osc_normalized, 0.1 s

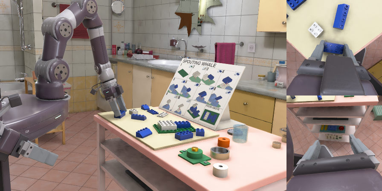R 274 -212 93, 42 70 -58, 87 -49 5, 94. L 254 433 33, 40 -1 -92, -5 -100 -1, 62. Base. Camera 692 -800 391, -25 94 -21, 96 26 2

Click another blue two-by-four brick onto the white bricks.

[0.000, 0.000, 0.000, 0.000, 0.000, 0.000, -1.00, 0.005, 0.000, 0.028, -0.002, 0.000, -0.014, -0.11, 0.000, 0.000, 0.000]
